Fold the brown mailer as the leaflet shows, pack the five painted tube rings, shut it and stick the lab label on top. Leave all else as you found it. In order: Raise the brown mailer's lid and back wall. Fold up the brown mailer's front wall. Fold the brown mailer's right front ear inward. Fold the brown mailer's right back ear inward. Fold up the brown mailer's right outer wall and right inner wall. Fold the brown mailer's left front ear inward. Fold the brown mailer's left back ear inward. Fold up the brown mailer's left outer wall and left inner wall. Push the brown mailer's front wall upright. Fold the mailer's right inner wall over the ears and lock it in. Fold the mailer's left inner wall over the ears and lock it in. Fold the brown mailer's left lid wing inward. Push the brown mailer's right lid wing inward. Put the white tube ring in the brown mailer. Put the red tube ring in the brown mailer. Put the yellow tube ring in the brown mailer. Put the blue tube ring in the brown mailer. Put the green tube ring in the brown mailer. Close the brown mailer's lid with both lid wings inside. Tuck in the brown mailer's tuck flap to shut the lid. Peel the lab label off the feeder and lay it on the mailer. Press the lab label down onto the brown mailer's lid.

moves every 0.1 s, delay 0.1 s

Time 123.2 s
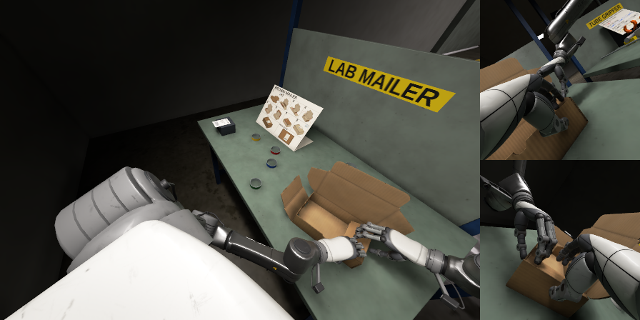C546 R613656302473592528436461567056t513515634i525587635m506587635r489587631e634588194 L595660293560579510422561486033t516468633i526413636m506425635r489429631e463640310

R495507506486500486500 Lt500498500
R495510505487500486500 Lt500498499
R496515503487500487500e505486525 Lt500498499
R497517502489500489500e502492523 Lt500498499
R499512501493501493500 Lt499498500
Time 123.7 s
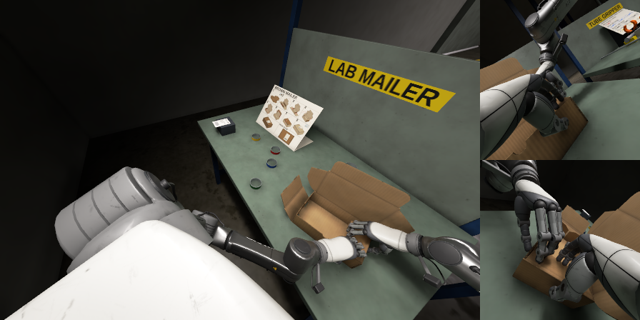C546 R612661304496600504431494572056t513515634i525587635m506587635r489587631e638580206 L595660293560579510422561486031t516468633i526413636m506427635r489429631e463640310

Lt499499500
Lt499499500
Lt499499500
Rt501503500i499498500m500500501r500498500 Lt499499500
R503501501500499500500t501506500i499495500m500500501r500495500 Lt499499500
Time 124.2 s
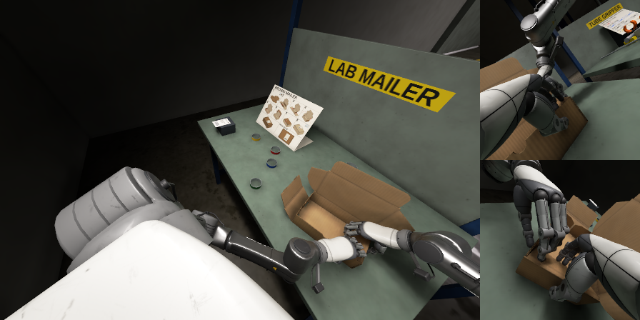C546 R612664304500600500431500573056t513515634i525587635m506588635r489587631e637580207 L595660293560579510422561486031t516467633i526412636m506428635r489429631e463640310

R505501501m501500500r500495500 Lt499499500
R505501501t501504500i500501500m500499499r500495500 Lt499499500
R504501499t501504500r500495500 Lt499499500
R503501498r500499500
R503503498t500503500
